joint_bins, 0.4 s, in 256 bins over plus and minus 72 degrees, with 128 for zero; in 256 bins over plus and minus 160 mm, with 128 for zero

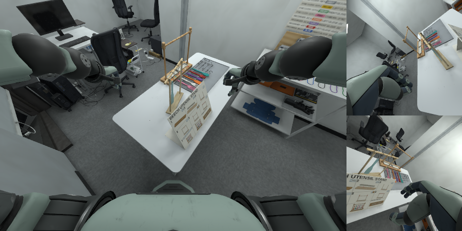R joints 170 29 23 122 36 -7 -14, 490 -225 483, 9 -1 -100, 100 -1 9, 48, tips 13 9 104, 20 69 105, 5 70 105, -9 34 55. L joints 170 30 23 121 36 -8 -14, 493 227 487, 10 0 -100, -100 -1 -10, 0, tips 12 -35 104, 20 -41 105, 5 -41 105, -9 -34 51. Torso joints 835. Base. Head 0 55. Camera 124 1 808, 57 0 -82, 0 -100 0

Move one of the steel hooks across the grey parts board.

128 128 128 128 128 128 128 153 128 128 128 128 128 128 128 128 128 128 128 128 128 128 128 128 128 128 128 0 128 128 128 128 128 128 128 128 128 128 128 128 128 138 56 154 128 128
